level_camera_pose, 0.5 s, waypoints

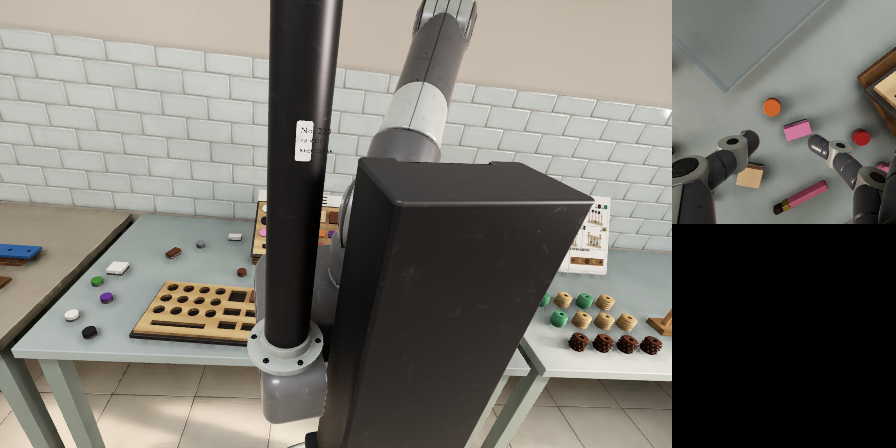R 237 585 913, -4 100 3, -77 -5 64, 53, tips 0 -39 176, 30 123 159, 0 37 178, -30 123 159. Base. Camera 689, 5 48 88, 99 -11 0
R559646478496600503423495564053t500500500i500500500m500500500r500500500 B500500500

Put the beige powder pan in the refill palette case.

R588653491497600504438495579054i500502498r500502498
